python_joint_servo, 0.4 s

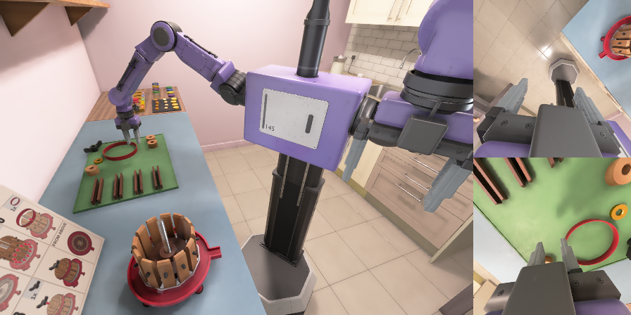R joints 155 48 -53 87 7 -49 -89, 275 -690 960, 0 1 -100, 65 -76 -1, 34. L joints 152 61 60 113 -8 -130 96, 389 260 1267, 0 0 -100, 0 -100 0, 94. Torso joints 829. Base. Camera 710 216 1468, -68 -48 -56, -59 81 2
right.servo_j([2.713, 0.829, -0.923, 1.513, 0.115, -0.851, -1.557])
right.gripper.move(0.034)
left.servo_j([2.655, 1.063, 1.049, 1.981, -0.131, -2.263, 1.673])
left.gripper.move(0.094)
torso.move(0.829)
base.move(0.000, 0.000, 0.000)

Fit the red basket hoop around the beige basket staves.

right.servo_j([2.606, 1.022, -0.886, 1.240, 0.145, -0.930, -1.486])
left.servo_j([2.655, 1.066, 1.048, 1.981, -0.132, -2.264, 1.672])
